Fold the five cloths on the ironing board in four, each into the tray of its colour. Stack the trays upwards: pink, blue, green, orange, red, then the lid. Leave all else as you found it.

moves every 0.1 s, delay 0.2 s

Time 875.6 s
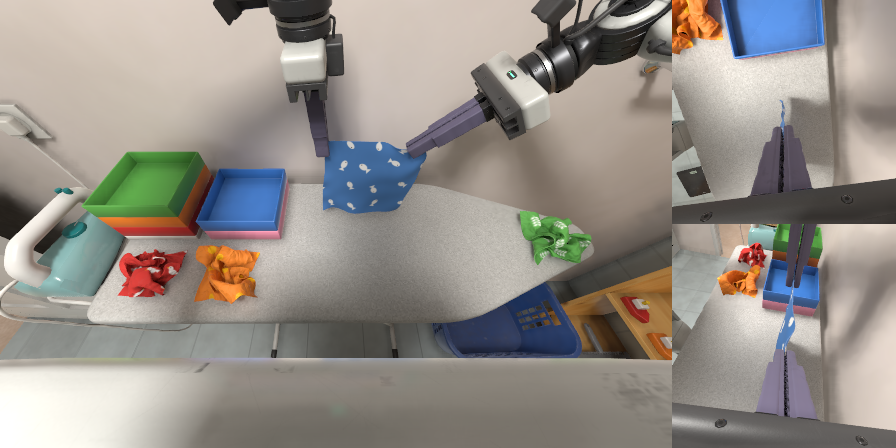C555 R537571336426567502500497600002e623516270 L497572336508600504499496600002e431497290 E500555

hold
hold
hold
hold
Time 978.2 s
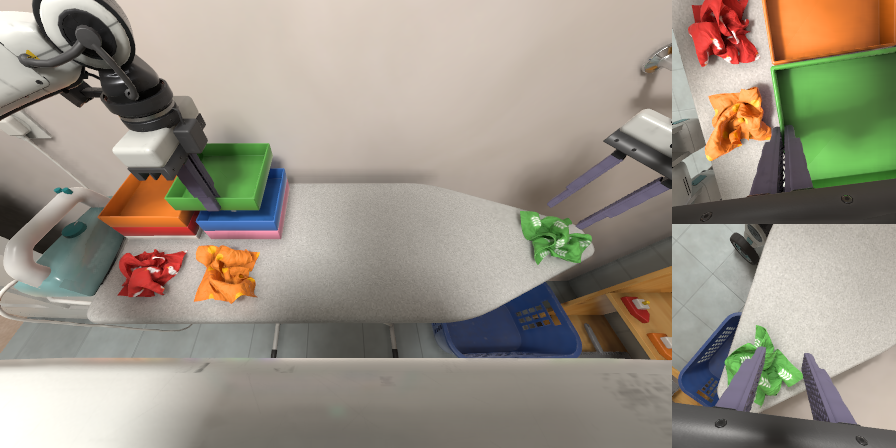C555 R615594317483599500443490582048e639532243 L447591319500600500500500600004e385539278 E500555

L506513500e503504503
R500500500 L503514500
L501509500
hold
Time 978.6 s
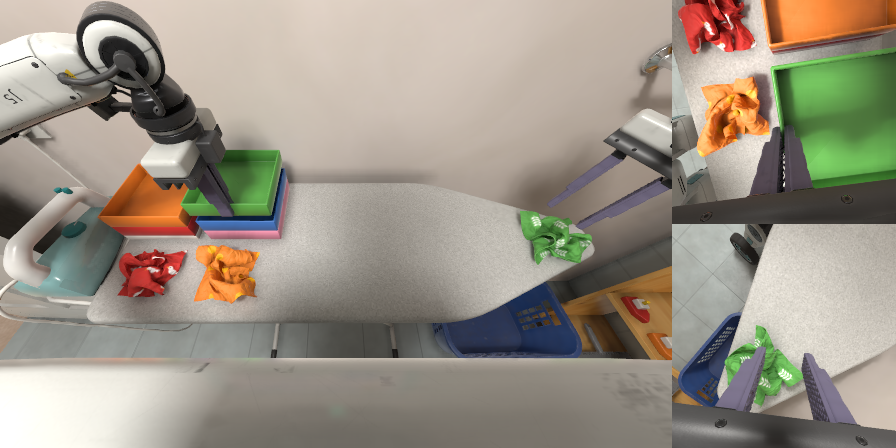C555 R616594317483599500443490582048e639532243 L450596319500600500499500600004e386540279 E500555

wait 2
L500501500
L500502500
L500503500500500501500
L501504500
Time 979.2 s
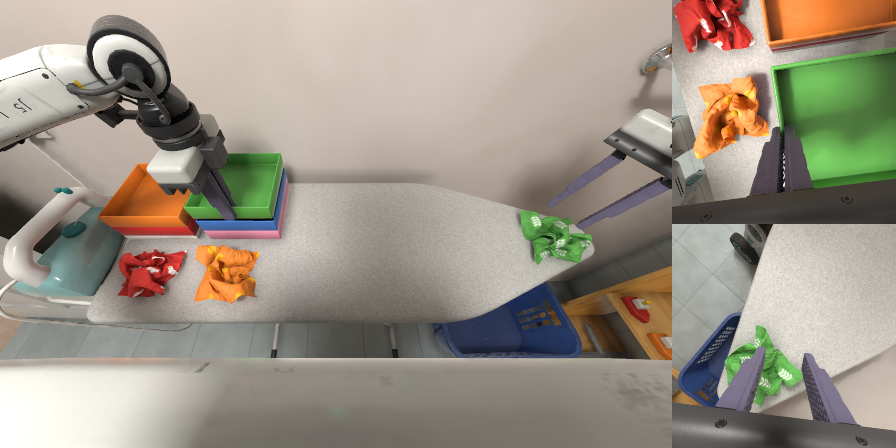C555 R616594317483599500443490582048e639532243 L450597319501600500499500600004e386541279 E500555

L501505500
L500504500
L500504500
L500505500
